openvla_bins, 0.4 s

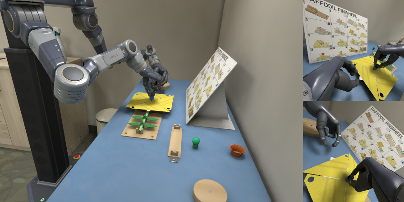R 4 -37 916, 0 91 41, 96 -11 26, 0, tips 15 35 124, 17 55 125, 6 44 67, -10 42 59, -21 40 54. L 27 -97 1053, -35 84 -42, -91 -19 38, 16, tips 15 -31 125, 24 -62 126, 6 -63 126, -10 -40 66, -21 -39 60. Base. Camera 1182, 3 -92 -39

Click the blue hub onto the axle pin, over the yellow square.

127 139 133 128 128 128 0 128 128 128 128 128 128 128 128 128 128 128 128 128 128 128 128 128 128 128 128 128 44 128 128 128 128 128 128 128 128 128 128 128 128 128 128 128 128 128 128
